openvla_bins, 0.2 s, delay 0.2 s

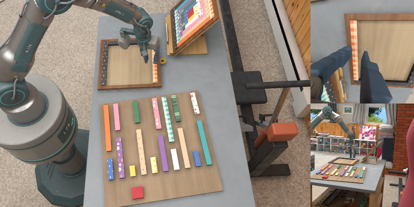R -35 -205 1354, 9 49 87, -96 -18 20, 29. Base. Camera 1163, -4 -48 -88

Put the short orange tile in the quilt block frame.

116 149 113 132 153 178 82 128 128 128
